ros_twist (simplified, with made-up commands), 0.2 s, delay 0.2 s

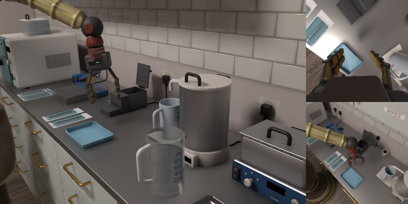R 3 -685 133, 0 -9 -100, 11 -99 9, 91. Camera -1098 -1046 519, 93 14 -34, 14 -99 -4

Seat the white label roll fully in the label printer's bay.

twist: {linear: {x: 0.085, y: -0.161, z: 0.005}, angular: {x: -0.10, y: -0.51, z: -0.50}}
gripper: {position: 0.090}
